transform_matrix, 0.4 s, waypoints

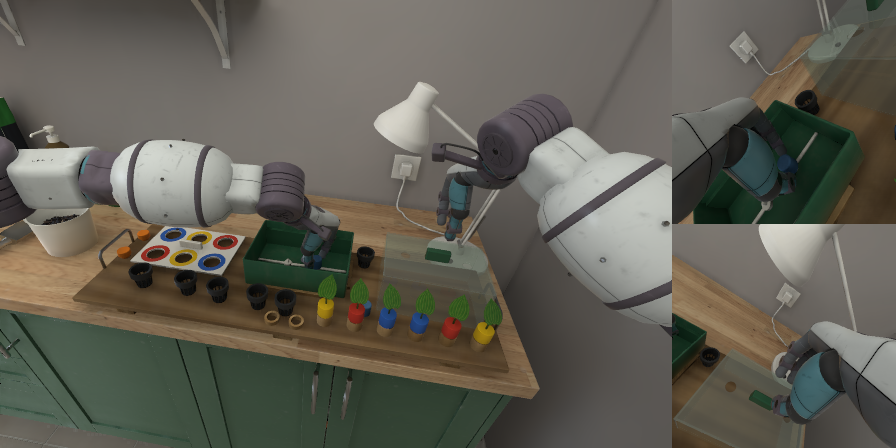R 730 -376 1142, 0 -1 -100, 100 -5 0, 28, tips 22 34 153, 34 82 154, 9 83 154. L 755 -109 986, 3 7 -100, -90 43 0, 16, tips 21 -32 153, 23 -84 155, 9 -54 92. Base. Camera 171 -193 1488, 82 6 -56, 13 -99 8
right matrix: 0.051 0.999 -0.005 0.730 0.999 -0.051 -0.007 -0.376 -0.007 -0.004 -1.000 1.142; gripper: 0.028; thumb: 0.022 0.034 0.153; index: 0.034 0.082 0.154; middle: 0.009 0.083 0.154
left matrix: -0.428 -0.903 0.033 0.755 -0.901 0.429 0.069 -0.109 -0.077 0.000 -0.997 0.986; gripper: 0.016; thumb: 0.021 -0.032 0.153; index: 0.023 -0.084 0.155; middle: 0.009 -0.054 0.092
base: 0.000 0.000 0.000

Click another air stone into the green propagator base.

right matrix: 0.042 0.999 -0.006 0.728 0.999 -0.042 -0.007 -0.371 -0.007 -0.006 -1.000 1.083; thumb: 0.022 0.035 0.153; index: 0.033 0.082 0.154
left matrix: -0.428 -0.903 0.033 0.754 -0.901 0.429 0.069 -0.109 -0.077 0.000 -0.997 0.986; thumb: 0.022 -0.032 0.153; index: 0.022 -0.083 0.154
